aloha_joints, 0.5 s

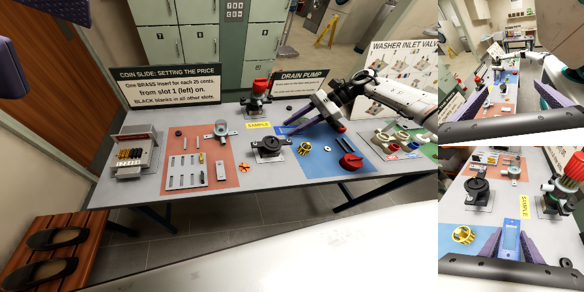R joints 67 65 -74 59 -55 81 -93, 512 -403 17, 12 64 -76, 98 -19 0, 51. L joints 76 41 -13 123 -60 87 9, 294 73 426, 7 -89 -45, -100 -9 2, 128. Torso joints 370. Base. Head -13 52. Camera 143 -16 453, 61 -14 -78, -22 -98 0
[1.327, 0.716, -0.219, 2.145, -1.040, 1.525, 0.152, 1.00, 1.172, 1.133, -1.288, 1.032, -0.958, 1.409, -1.618, 0.40, 0.370, 0.000, 0.000, 0.000, -0.221, 0.900]

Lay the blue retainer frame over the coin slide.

[1.327, 0.716, -0.219, 2.144, -1.040, 1.526, 0.152, 1.00, 1.256, 1.166, -1.260, 1.086, -0.985, 1.483, -1.527, 0.34, 0.370, 0.000, 0.000, 0.000, -0.222, 0.900]
